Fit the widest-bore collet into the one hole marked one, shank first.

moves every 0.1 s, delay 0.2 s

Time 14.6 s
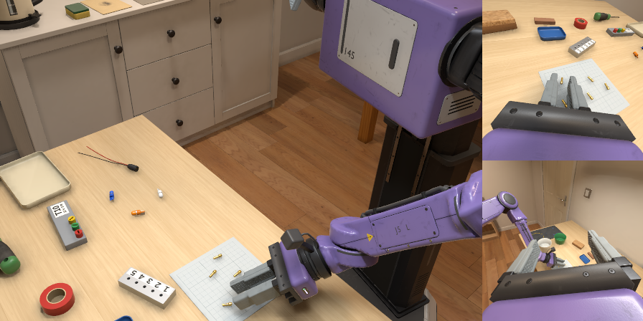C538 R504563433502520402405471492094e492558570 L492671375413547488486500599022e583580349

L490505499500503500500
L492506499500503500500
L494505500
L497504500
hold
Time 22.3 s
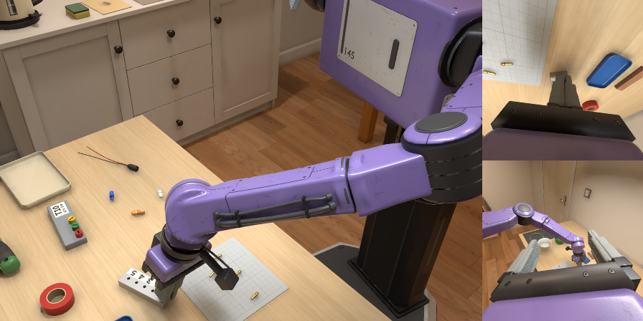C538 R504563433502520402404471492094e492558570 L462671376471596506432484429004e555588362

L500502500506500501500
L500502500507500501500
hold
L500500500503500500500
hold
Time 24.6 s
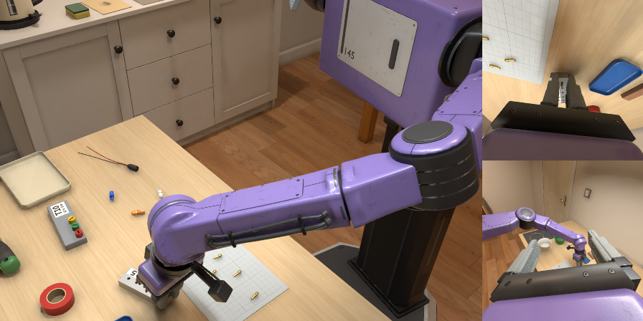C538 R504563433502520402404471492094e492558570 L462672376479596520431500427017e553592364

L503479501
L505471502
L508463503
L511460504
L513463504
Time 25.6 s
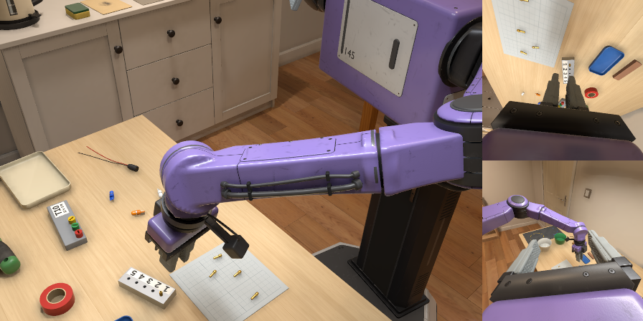C538 R504563433502520402405471492094e492558570 L468650378478596520431500427017e561579359

hold
hold
hold
hold
hold
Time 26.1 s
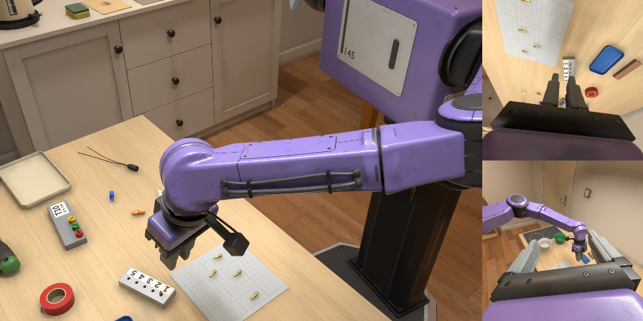C538 R504563433502520402405471492094e492558570 L468650378479596520431500427017e561579359

hold
hold
hold
hold
hold
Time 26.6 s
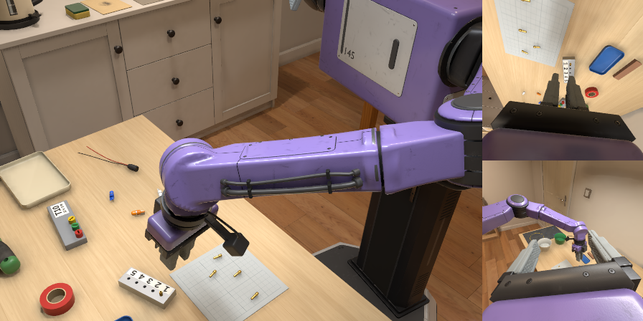C538 R504563433502520402405471492094e492558570 L468650378479596520431500427017e561579359

done
